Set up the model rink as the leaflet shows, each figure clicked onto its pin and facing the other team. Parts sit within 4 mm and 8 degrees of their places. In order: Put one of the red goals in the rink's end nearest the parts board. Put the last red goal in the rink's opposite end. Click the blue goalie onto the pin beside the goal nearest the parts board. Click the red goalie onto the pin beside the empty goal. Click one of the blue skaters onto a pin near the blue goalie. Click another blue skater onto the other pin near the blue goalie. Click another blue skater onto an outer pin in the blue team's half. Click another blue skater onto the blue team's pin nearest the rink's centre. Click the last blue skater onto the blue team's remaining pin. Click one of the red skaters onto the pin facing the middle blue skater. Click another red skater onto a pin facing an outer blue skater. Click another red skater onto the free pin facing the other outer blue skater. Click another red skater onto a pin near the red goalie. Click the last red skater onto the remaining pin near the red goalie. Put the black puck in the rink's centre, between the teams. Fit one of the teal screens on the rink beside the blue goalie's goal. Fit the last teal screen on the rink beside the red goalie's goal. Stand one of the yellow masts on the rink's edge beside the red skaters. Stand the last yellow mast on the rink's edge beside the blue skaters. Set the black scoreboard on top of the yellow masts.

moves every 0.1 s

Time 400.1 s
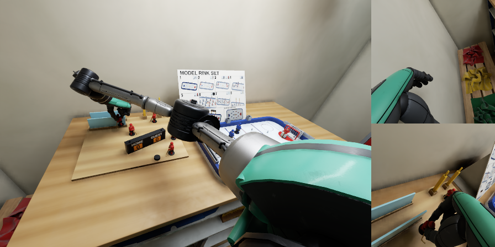C534 R437586381486598510562501579002t515533624i516557625m507544569r490540561l479540555e508550328 L376552187499600500572500431096t515512623i521394624m504394625r487393622l472396602e433559123 E454529

R536462507500504500500
R547468509500504500500m500500497r500501497l500501498
R554476510500505500500
R558483509500506499500
R559489508499506499500m500500497r500501498l500501498e550495510
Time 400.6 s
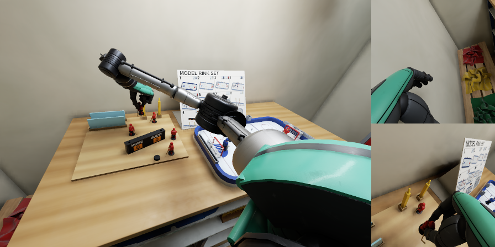C534 R462572385487598512568500573003t515533624i516557625m507544566r490541558l479541553e527547336 L376552187499600500572500431096t515512623i521394624m504394625r487393622l472396602e433559123 E454529

R560493508499506500500e553490507
R561496507499506500500e554490503
R561498506500506500500m500501499r499501499e551494499
R561500505500506499500e550497495
R560499504499506499500e549496491
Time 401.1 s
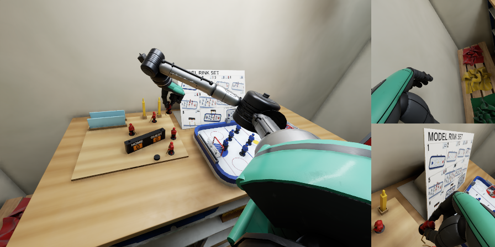C534 R493571389488598513575500566003t515533624i516557625m507545563r490542556l478542551e555544337 L376551186499600500572500431096t515512623i521394624m504394625r487393622l472396602e433559123 E454529

R560499503499506500500
R561499502500506500500
R561500501500506500500
R561500500499506499500
R560500499499506499500
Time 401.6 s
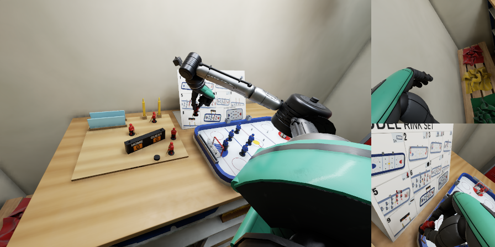C534 R524571390489598514582501558003t515533624i516557625m507545563r490542556l478542551e579540328 L376552186499600500572500431096t515512623i521394624m504394625r487393622l472396602e433559123 E454529

R560500498500507500500
R560500497500506500500
R560501495500506500500
R560502494500506500500
R560502494500506500500e528489465
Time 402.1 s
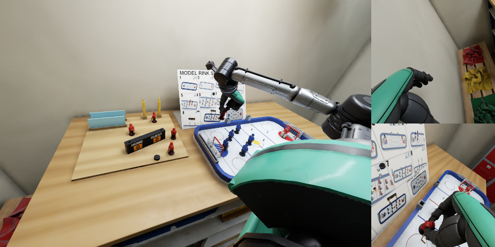C534 R554572388490598515588501548003t515533624i516557625m507545563r490542556l478542551e598532312 L376552186499600500572500431096t515512623i521394624m504394625r487393622l472396602e433559123 E454529

R560503493499506499500e524489465
R560504493500506500500e521490465
R560506491500506499500e518490465
R559507490500506500500e515492467
R558511489499506500500e512493469
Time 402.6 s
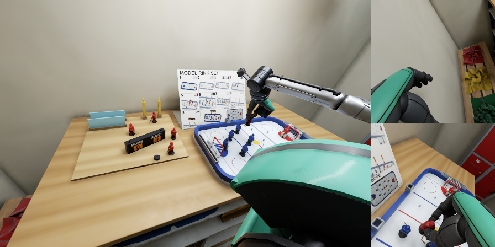C534 R585575384492598516592501539003t515533624i516557625m507545563r490542556l478542551e609527294 L376552186499600500572500431096t515512623i521394624m504394625r487393622l472396602e433559123 E454529

R557513489500506500500e510495471
R551517489500505499500
R543520490500504499500
R529522493500503500500
R516521496
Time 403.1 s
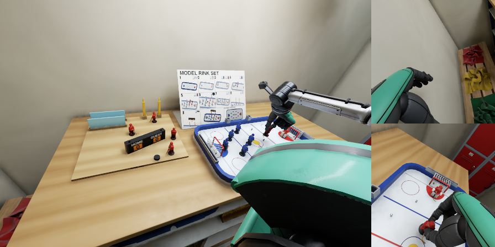C534 R606585380493598516595501532003t515533624i516557625m507545563r490542556l478542551e612525283 L376552186499600500572500431096t515512623i521394624m504394625r487393622l472396602e433559123 E454529

R506513499
hold
hold
hold
R500502500500500504500
R501504500499499507500
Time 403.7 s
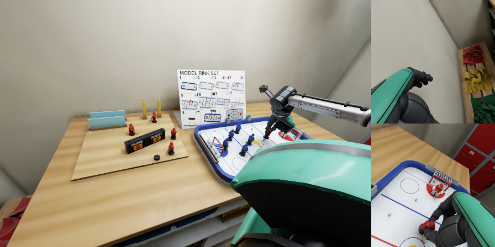C534 R607588380492598516595503532003t515533624i516557625m507545563r490542556l478542551e613526283 L376552186499600500572500431096t515512623i521394624m504394625r487393622l472396602e433559123 E454529

R501505500499499506500
R501506500
R500507500t502514496
R500507500
R500505500
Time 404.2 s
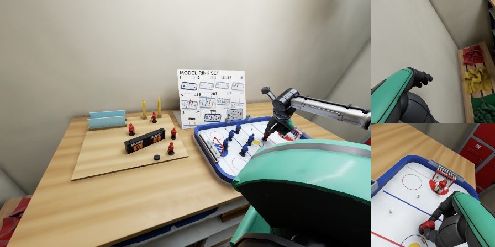C534 R607591380486598515594508533003t515534624i516558625m507545563r490542556l478542551e613526282 L376552186499600500572500431096t515512623i521394624m504394625r487393622l472396602e433559123 E454529

hold
hold
hold
R500502500
R500505500
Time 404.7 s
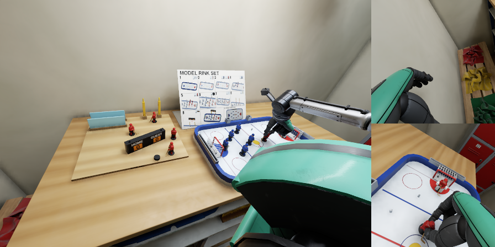C534 R607592380486598515594508533003t515534624i516558625m507545563r490542556l478542551e613527283 L376552186499600500572500431096t515512623i521394624m504394625r487393622l472396602e433559123 E454529

R500509500
R500510500
R500509499
hold
R500502500
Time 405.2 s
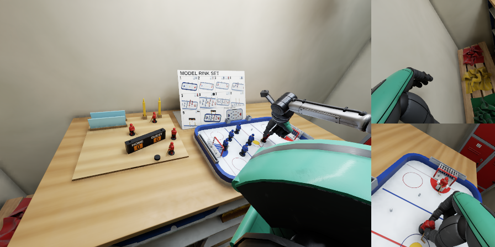C534 R607593380486598516594508533003t516534624i516558625m507545563r490542556l478542551e613527283 L376552187500600500572500431096t515512623i521394624m504394625r487393622l472396602e433559123 E454529

R500497500
R500497500
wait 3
R500499500t501510497i501491498
R500500500t500503499i500497499
Rt500499500i500501500
Rt500499500
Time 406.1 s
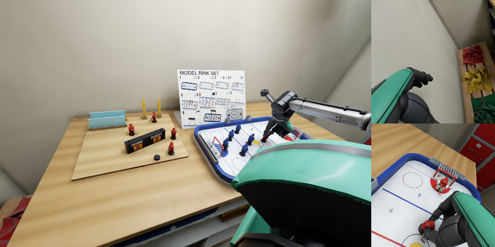C534 R607593380486598515594508533005t515532624i516559626m507545563r490542556l478542551e613526283 L376552186499600500572500431096t515512623i521394624m504394625r487393622l472396602e433559123 E454529

Rt500498500i500502500
R500498500t500498500i499502500
R500489500t500494500i499506500m500500502r500499501l500499501
R499478500500499500500t500494500i499508500m500501504r500499504l500499504e501501496
R492470499499497499500m500499506l500499503
R482468499499495499500m499499504r500499507l501498504
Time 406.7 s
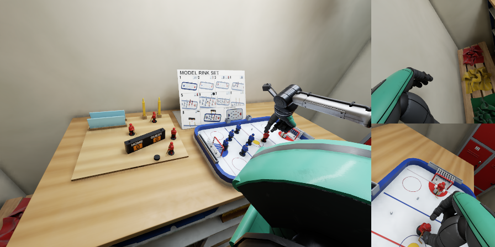C534 R606585379487598515594508534015t515526624i515567626m507545567r490541560l478540554e613526282 L376551186499600500572500431096t515512623i521394624m504394625r487393622l472396602e433559123 E454529

R465477500498490497500i500501500m499497505l501498503
R451488500497485496500m500499504r500499505l501499503
R442496500496483495500m500499504r500500502
R441499499496483495500l501500502
R441499499497483495500m500501502r500500501
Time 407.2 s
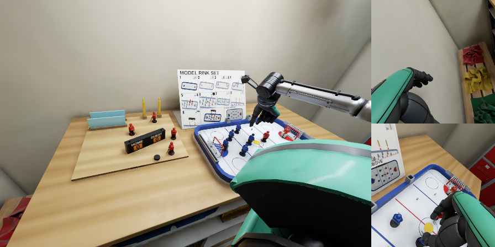C534 R583579379491599507583503555016t515525624i515569626m506543573r490540565l479539558e611525288 L376551186499600500572500431096t515512623i521394624m504394625r487393622l472396602e433559123 E454529

R442499498498483495500
R442499498498483494500e489508529
R442500498498482494500e487511531
R441500499498482495500
R441501499499483494500
